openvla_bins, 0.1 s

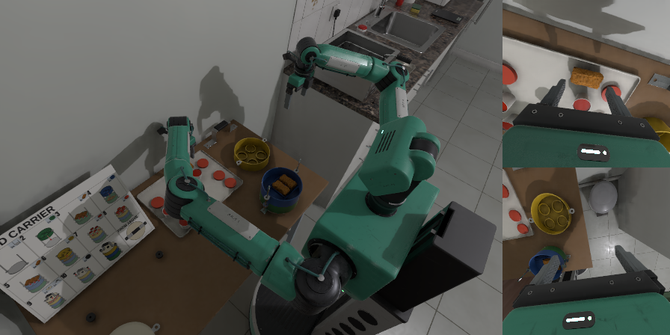R 179 -277 1170, -9 62 78, 64 -56 52, 110. L -283 -25 1235, -8 62 78, 56 -62 55, 79. Base. Camera 1034, 8 -62 -78

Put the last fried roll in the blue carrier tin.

128 128 128 128 128 128 255 128 134 135 127 134 135 184 128 128 128
